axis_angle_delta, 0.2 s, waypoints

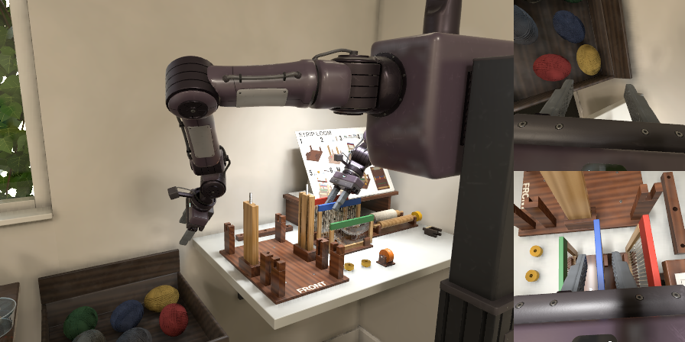R 474 -87 149, 0 64 -77, 100 0 0, 34. L 528 425 137, 57 23 -79, 82 -28 50, 70. Base. Camera -480 743 537, 85 -48 -21, -49 -87 0

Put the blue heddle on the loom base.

right position: 0.0 0.0 0.0; rotation: -0.25 -0.83 -0.50 0.1; gripper: 0.0
left position: 0.0 0.0 0.0
base: 0.0 0.0 0.0
